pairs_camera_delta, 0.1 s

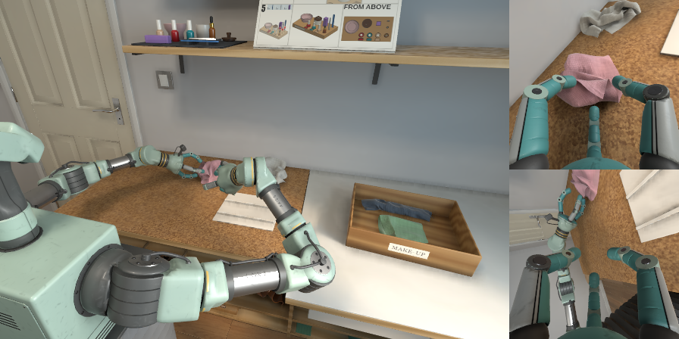R -130 44 952, -55 16 82, -8 97 -25, 46, tips 0 -31 147, 27 16 147, -27 16 147. L -256 -3 1275, 78 22 58, 53 24 -81, 61, tips 0 39 146, 33 -20 147, -34 -19 147. Base. Camera 666, 1 -88 -47

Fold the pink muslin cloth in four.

R: position x=+1 y=+0 z=-1 grip=+1 thumb thumb_x=+0 thumb_y=+0 thumb_z=+0 index index_x=+0 index_y=+0 index_z=+0 middle middle_x=+0 middle_y=+0 middle_z=+0 | L: position x=+8 y=+0 z=+2 rotation rx=+0.1 ry=-0.1 rz=-0.1 grip=+1 thumb thumb_x=+0 thumb_y=+0 thumb_z=+0 index index_x=+0 index_y=+0 index_z=+0 middle middle_x=-1 middle_y=+0 middle_z=+0 | base forward=+0 left=+0 turn_left=+0.0
